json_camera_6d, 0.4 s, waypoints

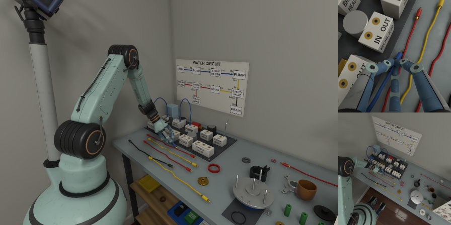R 13 169 1061, 58 81 12, -69 57 -45, 3, tips 0 -9 149, 7 4 147, -9 6 148. Base. Camera 590, -5 -93 -38
{"arm": {"position": [0.013, 0.169, 1.061], "rotation": [0.428, -0.175, -0.887, -0.693, 0.566, -0.446], "gripper": 0.003, "thumb": [0.000, -0.009, 0.149], "index": [0.007, 0.004, 0.147], "middle": [-0.009, 0.006, 0.148]}, "base": [0.000, 0.000, 0.000]}

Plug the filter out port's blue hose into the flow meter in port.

{"arm": {"position": [0.012, 0.165, 1.061], "rotation": [0.424, -0.155, -0.892, -0.699, 0.570, -0.431], "gripper": 0.000, "thumb": [0.000, 0.002, 0.144], "index": [-0.003, -0.002, 0.142], "middle": [0.003, -0.002, 0.142]}, "base": [0.000, 0.000, 0.000]}
